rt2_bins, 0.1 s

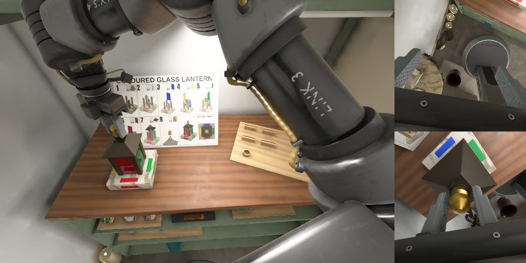R 530 68 219, 0 0 -100, -71 -70 1, 35. L 298 271 407, 16 7 -98, -13 -99 -9, 110. Base. Head -21 44. Camera 127 -30 540, 67 -26 -69, -37 -93 0

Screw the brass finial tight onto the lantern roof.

0 128 128 129 128 127 167 173 128 128 128 128 128 128 0 128 128 128 128 128
